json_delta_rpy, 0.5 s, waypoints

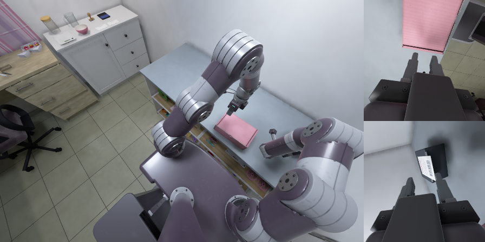R 537 -262 125, 77 -49 -41, -35 22 -91, 49. L 455 100 172, 0 0 -100, -100 -5 0, 30. Base. Camera -13 44 787, 32 32 -89, 70 -71 0

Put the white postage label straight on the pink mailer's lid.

{"right": {"position": {"x": 14.3, "y": -2.0, "z": -29.6}, "rotation": {"roll": -7.0, "pitch": -10.6, "yaw": 0.5}, "grip": 0.32}, "left": {"position": {"x": 0.2, "y": 0.1, "z": -0.1}}}
